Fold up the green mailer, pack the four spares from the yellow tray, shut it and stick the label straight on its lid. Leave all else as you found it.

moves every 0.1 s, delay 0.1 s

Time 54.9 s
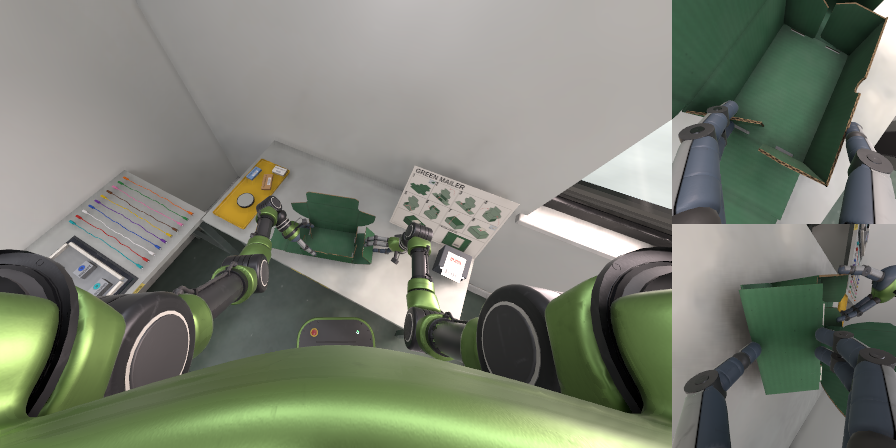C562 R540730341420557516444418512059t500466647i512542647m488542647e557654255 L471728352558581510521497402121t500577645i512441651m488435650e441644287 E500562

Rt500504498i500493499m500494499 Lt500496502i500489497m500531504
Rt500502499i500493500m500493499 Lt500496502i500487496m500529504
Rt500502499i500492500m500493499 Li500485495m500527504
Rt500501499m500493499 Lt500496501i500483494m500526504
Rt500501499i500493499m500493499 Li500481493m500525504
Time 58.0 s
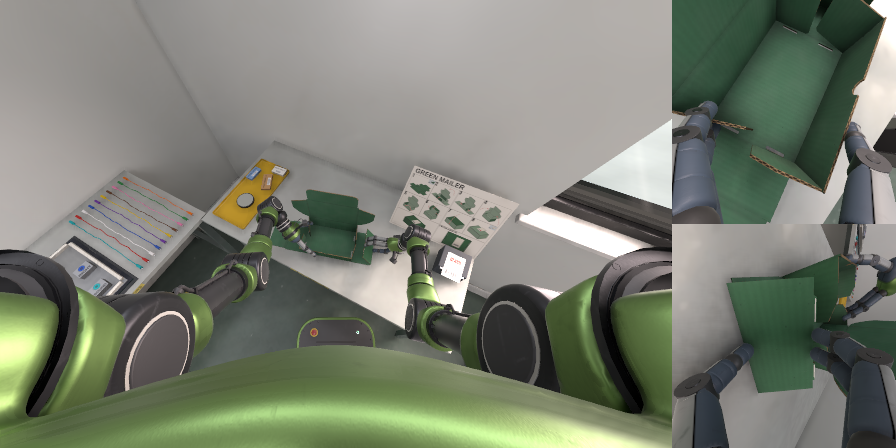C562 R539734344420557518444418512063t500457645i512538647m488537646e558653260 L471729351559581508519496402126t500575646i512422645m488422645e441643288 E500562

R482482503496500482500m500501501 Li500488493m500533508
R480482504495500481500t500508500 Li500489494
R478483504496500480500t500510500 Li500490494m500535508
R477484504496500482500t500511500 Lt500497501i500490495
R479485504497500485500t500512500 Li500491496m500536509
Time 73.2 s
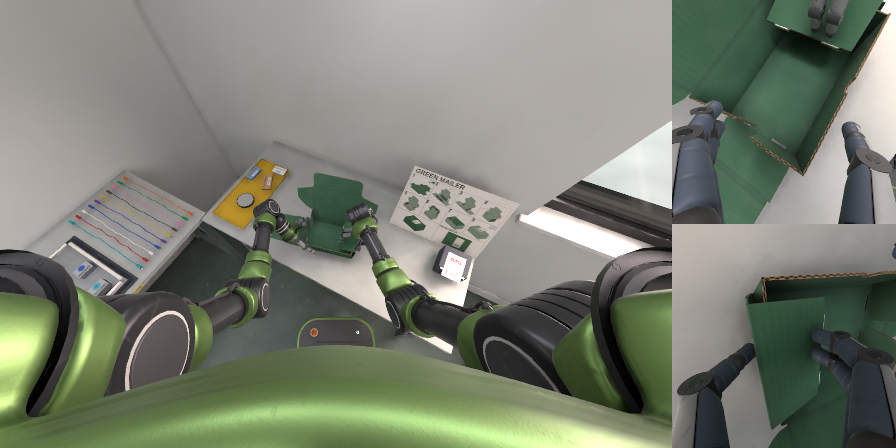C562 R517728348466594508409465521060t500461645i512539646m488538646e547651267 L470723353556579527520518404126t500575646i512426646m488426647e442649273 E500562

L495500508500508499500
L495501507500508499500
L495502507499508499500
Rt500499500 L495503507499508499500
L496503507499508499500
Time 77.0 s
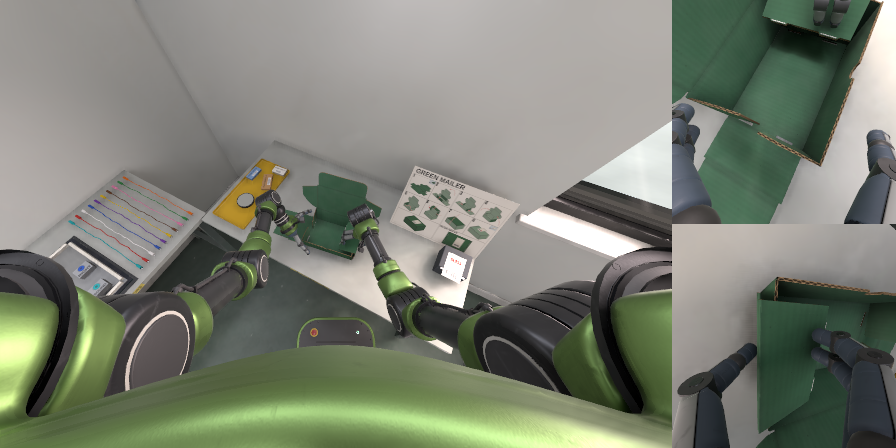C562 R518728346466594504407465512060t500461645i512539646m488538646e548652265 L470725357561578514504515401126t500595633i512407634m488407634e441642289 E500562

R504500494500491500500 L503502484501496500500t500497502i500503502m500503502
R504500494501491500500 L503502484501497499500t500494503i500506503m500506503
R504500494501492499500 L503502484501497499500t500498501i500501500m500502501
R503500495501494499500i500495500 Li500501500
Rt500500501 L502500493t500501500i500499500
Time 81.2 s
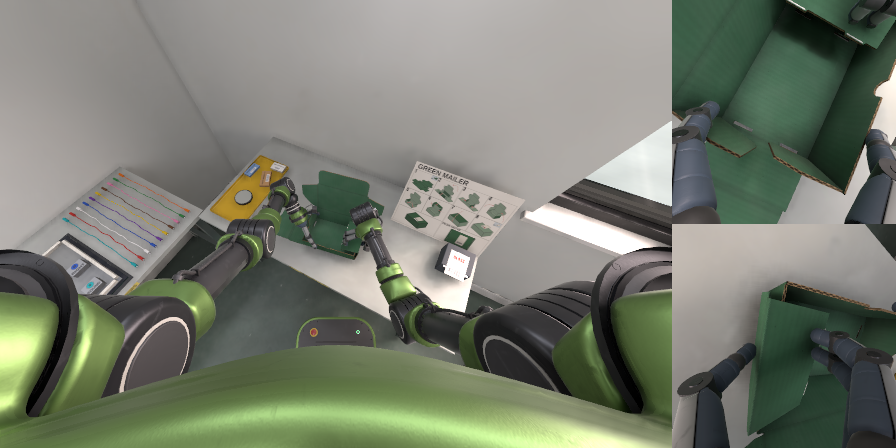C562 R520721343466594500406466499059t500461646i512537646m488538646e549653262 L476723361549587498507494400126t500593633i512425645m488414640e446630306 E500562

Lt500494504i500501501m500511506
hold
Lt500496503
Ri500500501
hold
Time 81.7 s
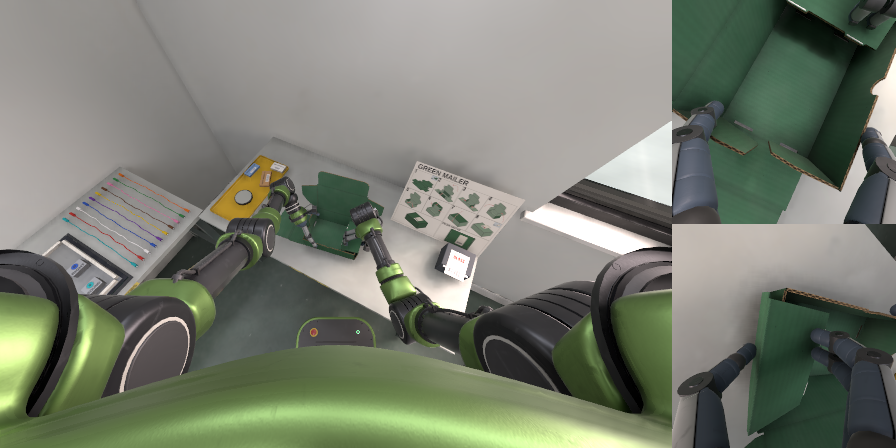C562 R520721343465594500406465499059t500461646i512537646m488538646e549653262 L476723361549587497507493400126t500590636i512427647m488416641e446630307 E500562

hold
L499502495499499500500
L499504493499498500500
L498505490499496500500
L497506487499495499500
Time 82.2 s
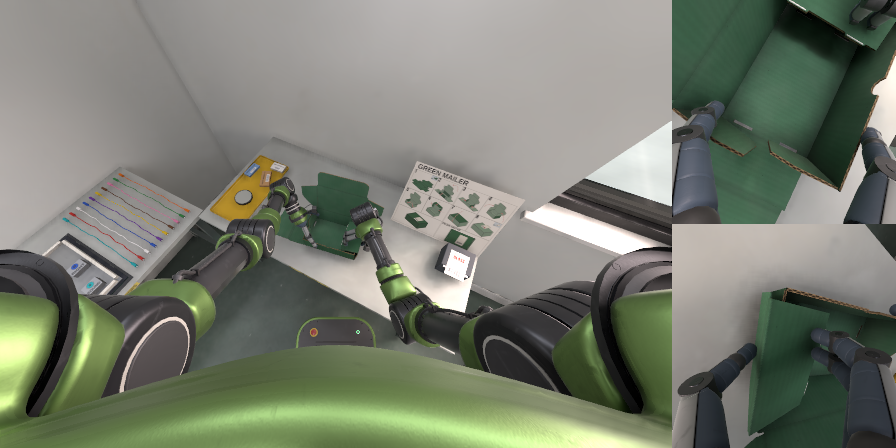C562 R520721343465594500406465499059t500461646i512538647m488538646e549653262 L476723361549587498508493401126t500590636i512428647m488416641e446630306 E500562

L496506483499493499500t500498501m500511505
L496504480500491499500i500498499
L496502479500490500500m500512505
Ri500500499 L496501480499490500500
L497501485
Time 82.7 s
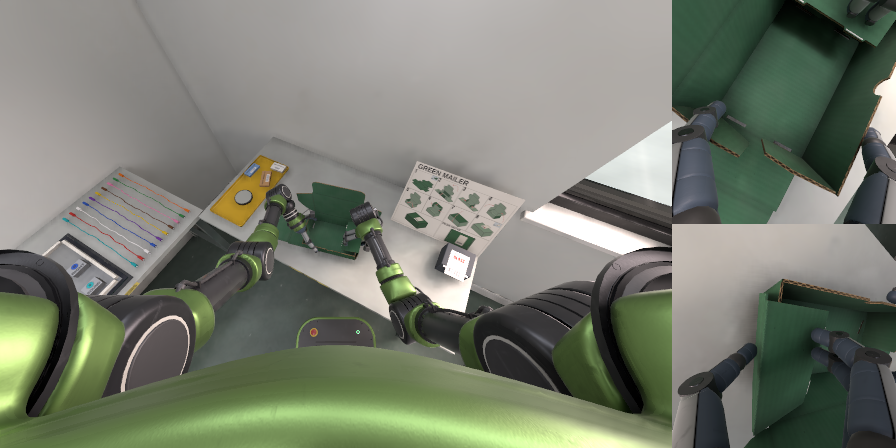C562 R520721343465594500406465499059t500461646i512538647m488538646e549653262 L475724356549587503518493402126t500590636i512429647m488416641e444639294 E500562

Rt500500499
hold
hold
L500501496m500513506
Rt500500501
Ri500499501
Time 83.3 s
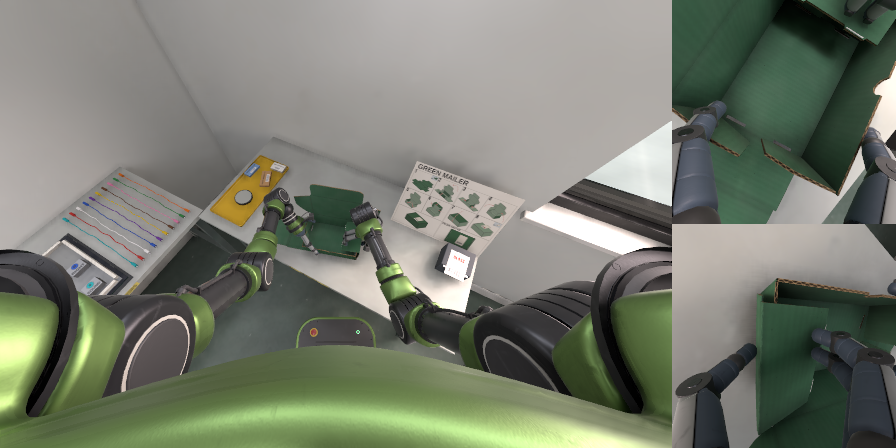C562 R520721343465594500406465499060t500461645i512538646m488538646e549653262 L474724353549587505522493403126t500590636i512429647m488416641e444643288 E500562

R500499499500501501500
R501499501501506505500 L501502497i500496499
R502498504501512510500 L502503497
R503497506502516514500 L503503497
R503496506502517516500 L503504496
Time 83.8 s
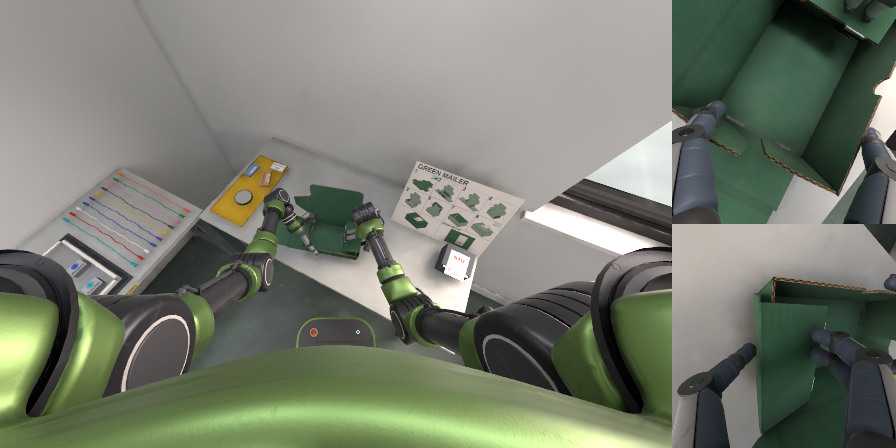C562 R520721344462592502408462504060t500461646i512538647m488538646e550653261 L474724353549587505522493403126t500590636i512428647m488416641e444643288 E500562

R502496505501513512500 Li500498499
R501498503501508508500 L502504497
hold
hold
Rt500503499
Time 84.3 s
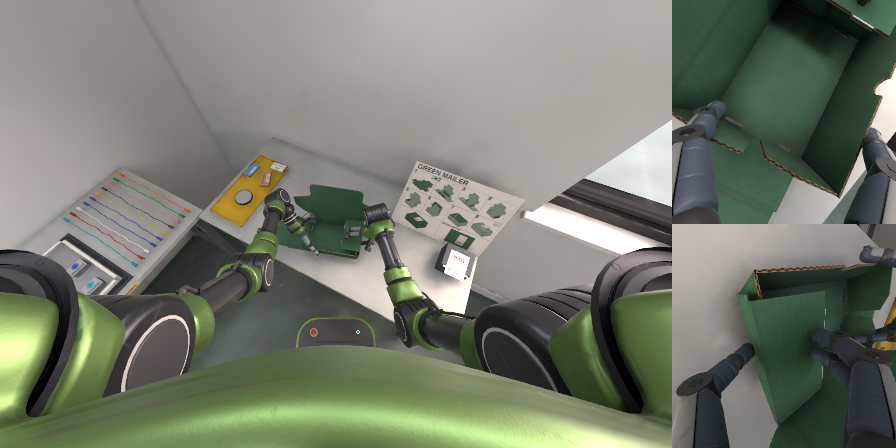C562 R520720346449586511416448517062t500459646i512538647m488538646e552653259 L475725354549587506522494403126t500590636i512429648m488415641e444643288 E500562

hold
Ri500499499 Lt500487507i500497498
Rt500504500 Li500497499m500510505
R500499500
Lt500495503i500496499
Rt500504500 Lm501511505
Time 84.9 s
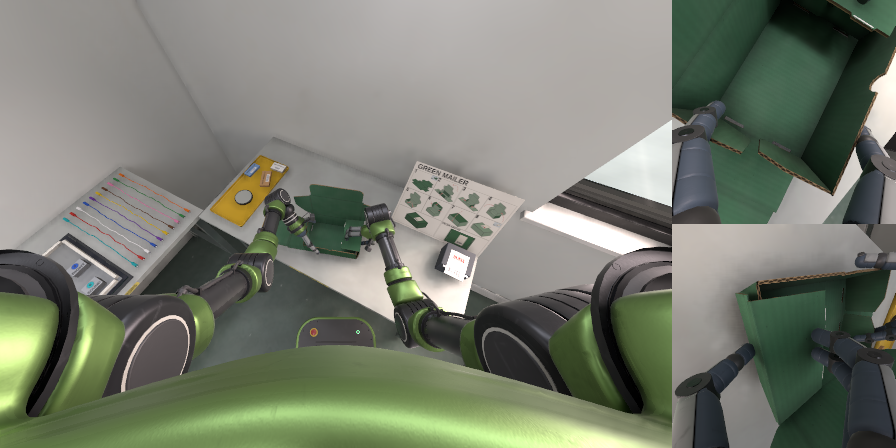C562 R520720346449585511416448517061t500460645i512538646m488538646e552653259 L475725354548587506522494403126t500582640i512428647m488415641e444643288 E500562

Lt500497501m501511505
Rt500504500 Lt500495502m501509504
Rt500504500
hold
Rt500504500i500500501
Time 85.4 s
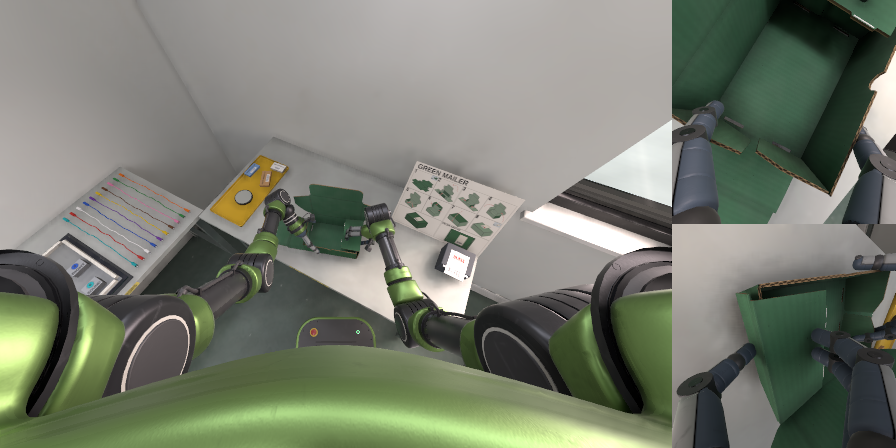C562 R520720346449585511416448517060t500461645i512538646m488538646e552653259 L475725353549587506523494403126t500580641i512427647m488414640e444643288 E500562

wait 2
R498500501 L501503498
R496500502500499502500 L502503498
R495499504500498503500 L502504499
R495499504501498503500 L502504499
R496499503 L502504499
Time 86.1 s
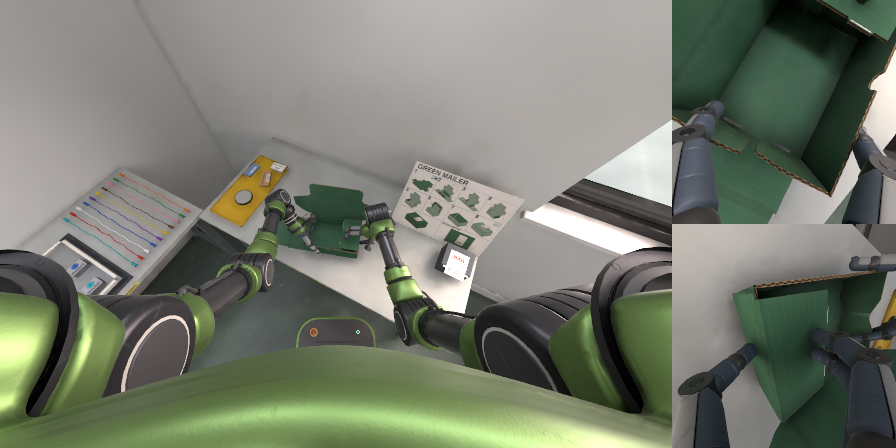C562 R520720347448585510417447516060t500461646i512538647m488538646e552653260 L475725354549587506523494403126t500579641i512427647m488414640e444643288 E500562

hold
hold
hold
R497500501499499497500i500499499
R497500501499499493500
R497500501498499491500
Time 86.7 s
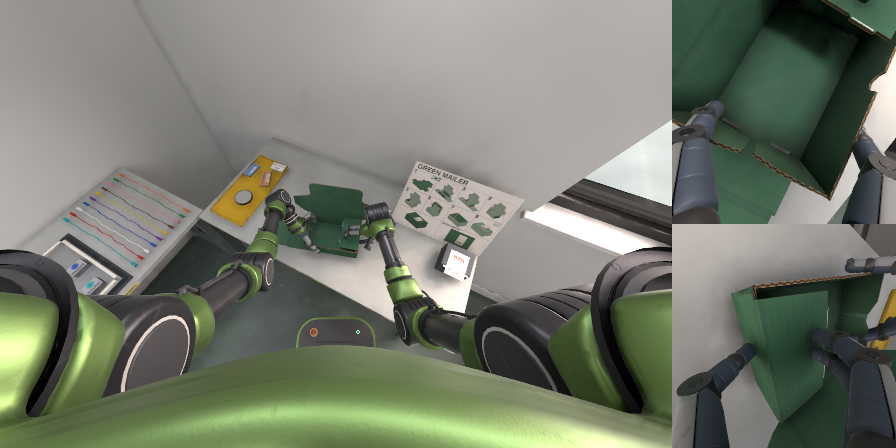C562 R519720348447584510417446516061t500460646i512538647m488538646e551653261 L475726354548587506523494403126t500579642i512427647m488413639e444643289 E500562

R498499500499500490500t500505500
R499500500498500490500
R500501499498500490500
R500502499498500490500
R501503499499500491500
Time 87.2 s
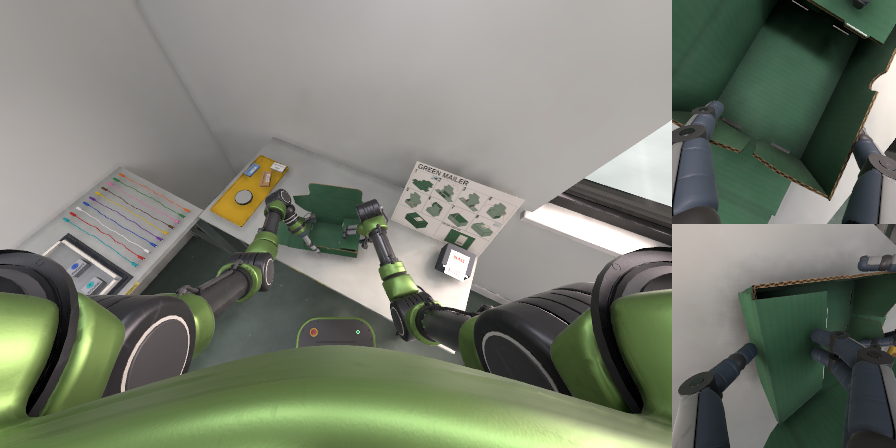C562 R519720348458591508411458516059t500462646i512537646m488538646e550652263 L475726354548587506523494403126t500579642i512427647m488413639e445643288 E500562

hold
R501501500500500496500t500502499
Ri500500501
Rt500500499
R500500499t500499500i500500501
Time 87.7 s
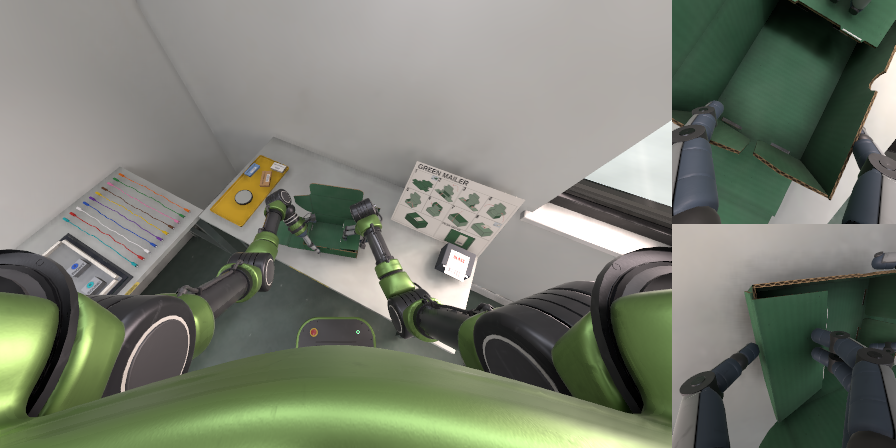C562 R519721348466594507408465517056t500464645i512538646m488538646e549652265 L475726354548587506523494403126t500579642i512427647m488413639e445643288 E500562

Rt500498500
Rt500497500
hold
R500501499t500498501
hold
R501501499
hold
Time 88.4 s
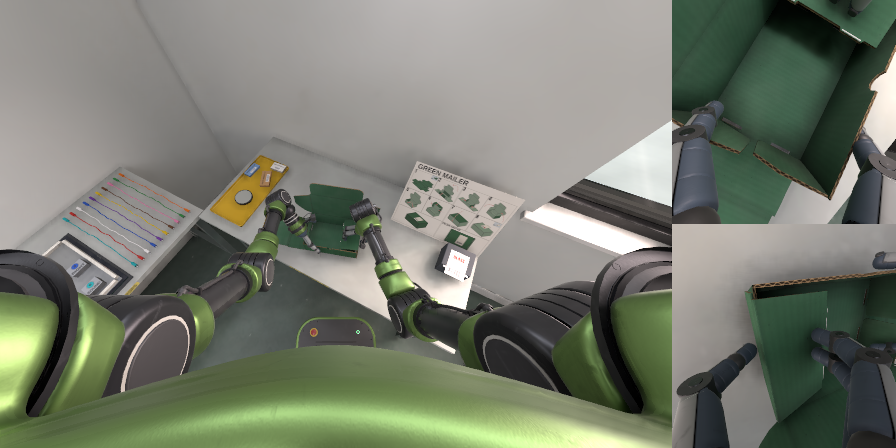C562 R519721347466594507408466517060t500461646i512538647m488538646e548652265 L475726354548587506523494403126t500579642i512427647m488413639e445643288 E500562

hold
R497499500t500496500i500504500m500504501
R494498500i500505499m500504500
R493498501
Ri500503499
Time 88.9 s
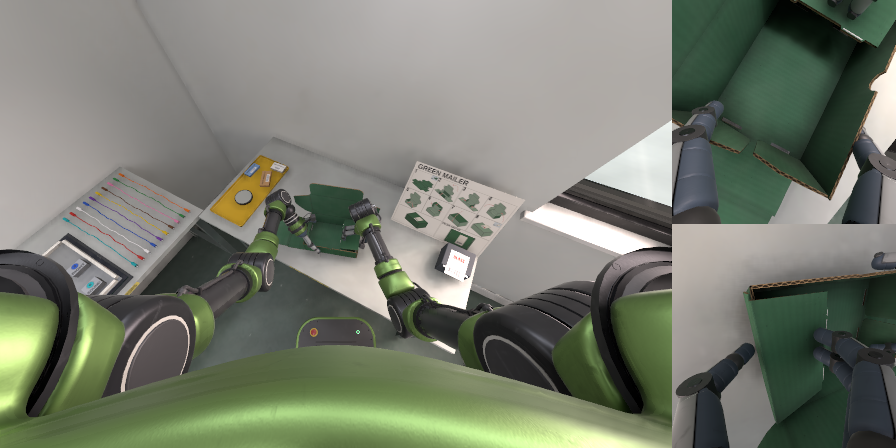C562 R519721348466594507408466517066t500458646i512542647m488541647e548652265 L475726354548587506523494403126t500579642i512427647m488413639e445643288 E500562

Ri500501500
Ri500499500
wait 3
Rt500501499m500500501
hold
R500499500
hold
Rt500501500
hold
hold
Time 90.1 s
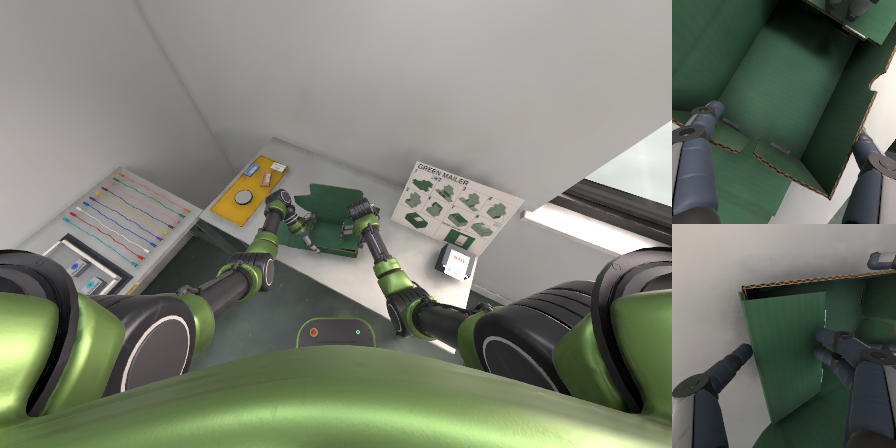C562 R518720348466594507408466517068t500457645i512542646m488542647e548652266 L475726354548587506523494403126t500579642i512427647m488413639e445643288 E500562

R501500500i500491500m500492499
Ri500488500m500488499
Ri500488501m500493500
Rt500507500i500499500m500499500
R501499499t500508500i500503500
R502499499t500511499i500500499m500498499
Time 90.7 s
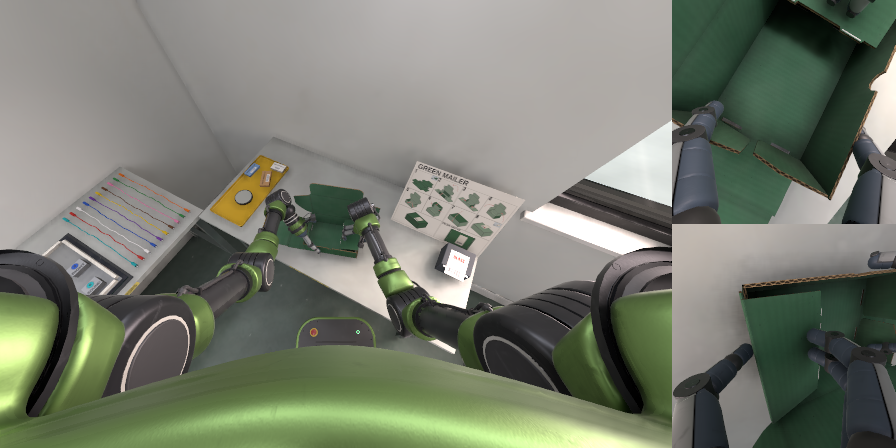C562 R518720348466594507408466517059t500458645i512534647m488535647e548652266 L475726354548587506523494403126t500579642i512427647m488413639e445643288 E500562

R502499499
R502500499t500507500i500496500
R502501499
R503502499499500499500t500506500i500495500m500496500
hold
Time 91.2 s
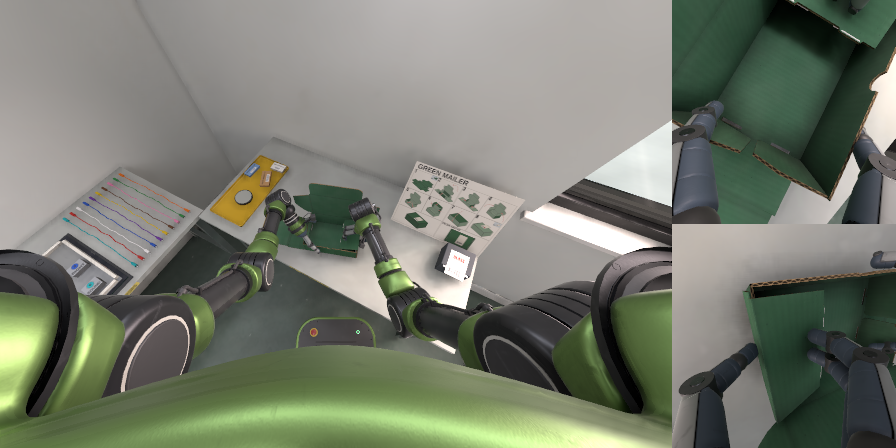C562 R519720348466594507408466517053t500464645i512534647m488533646e548652265 L475726354548587506523494403126t500579642i512427647m488413639e445643288 E500562

Rt500506499i500495499
R501500499500500499500t500506499i500495499m500497500
Rm500497500
Rm500496500
Rt500505500i500497500
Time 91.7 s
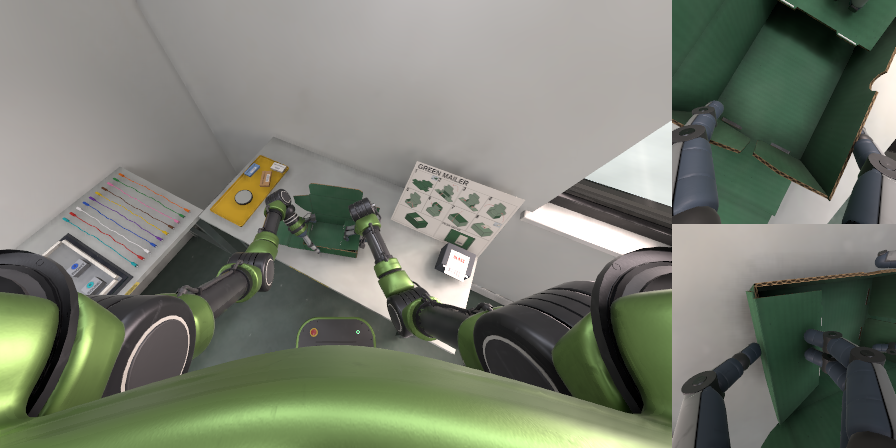C562 R520721348468594506407467517046t500467645i512530646m488530646e548652266 L475726354548587506523494403126t500579642i512427647m488413639e445643288 E500562

Rt500506500i500497500
R499501500500500499500t500506499m500497500
R499504500499500494500i500497500
R498508500498500490500
R498512500497500486500
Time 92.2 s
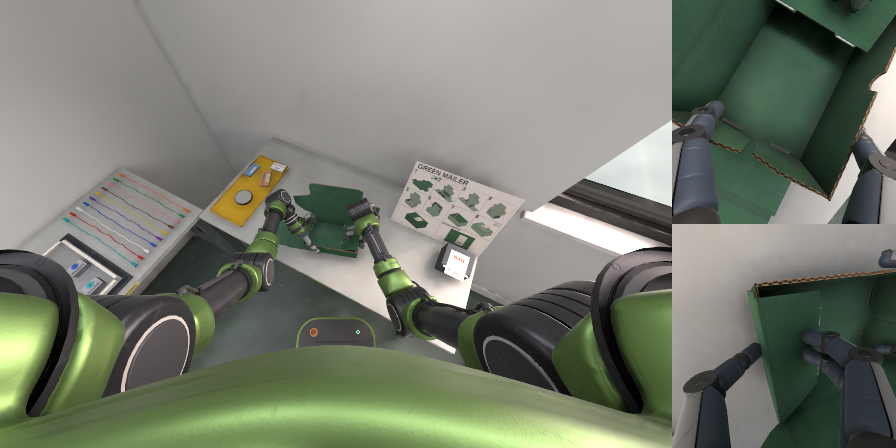C562 R520721348470595506406470517042t500468645i512528646m488528646e548652266 L475726354548587506523494403126t500579642i512427647m488413639e444643288 E500562

R498515500497500485500i500499500
R499517500497500485500
R500518500498500486500t500506500i500497500m500497500
R501517499498500487500t500507499m500496499
R502515499498500488500t500508499i500495499m500495499
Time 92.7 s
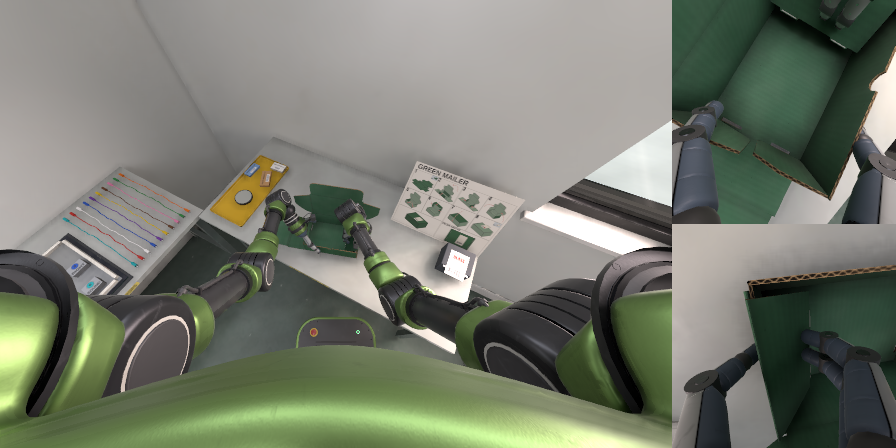C562 R520727348489599502402489518038t500471645i512526646m488526646e543649272 L475726354548587506523494403126t500579642i512427647m488413639e445643288 E500562

R502510499t500508499i500495499m500495499
Rt500509498i500494499m500495499
Rt500509498i500495499m500494499
Rt500510498i500494499m500494499
Rt500510498i500494499m500493499
